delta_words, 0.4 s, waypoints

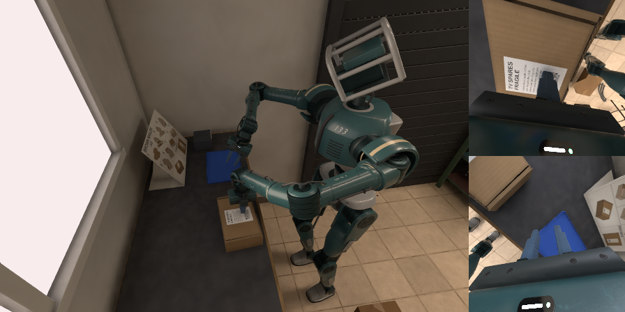R -61 750 868, -42 91 -5, -88 -39 28, 30. L -19 852 659, -2 100 -1, 98 2 18, 0. Base. Camera 944, -4 64 77, 100 6 0

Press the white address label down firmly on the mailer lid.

R left 1 tipaway 0 L right 4 up 36 near 14 tipaway 1 ccw 1 tipright 1 open 30
